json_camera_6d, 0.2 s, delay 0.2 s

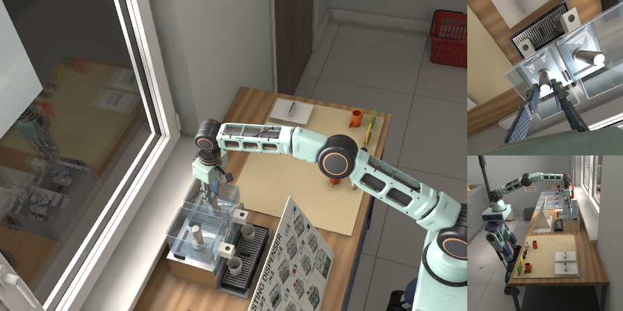R -69 120 1700, -1 63 78, -57 64 -52, 31. Base. Camera 1583, -8 -66 -75
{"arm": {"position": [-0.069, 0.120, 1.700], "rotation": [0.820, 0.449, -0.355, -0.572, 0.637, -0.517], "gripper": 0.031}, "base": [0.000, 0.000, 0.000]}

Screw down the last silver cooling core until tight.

{"arm": {"position": [-0.070, 0.120, 1.700], "rotation": [0.622, 0.610, -0.491, -0.783, 0.479, -0.397], "gripper": 0.025}, "base": [0.000, 0.000, 0.000]}
